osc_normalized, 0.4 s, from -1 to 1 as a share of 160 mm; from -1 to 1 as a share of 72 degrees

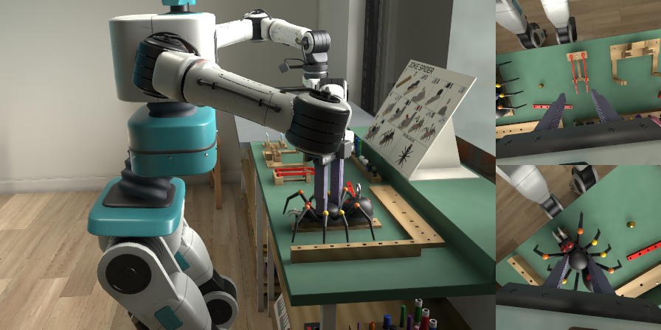R 387 -118 55, 0 0 -100, 69 72 0, 48. L 409 192 136, 0 0 -100, -2 100 0, 64. Base. Camera 161 -1146 497, 4 95 -31, 100 -5 -2

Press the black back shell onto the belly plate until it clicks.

[-0.001, 0.003, 0.000, 0.000, 0.000, 0.000, 0.02, 0.000, 0.000, 0.000, 0.000, 0.000, 0.000, 0.00, 0.000, 0.000, 0.000]
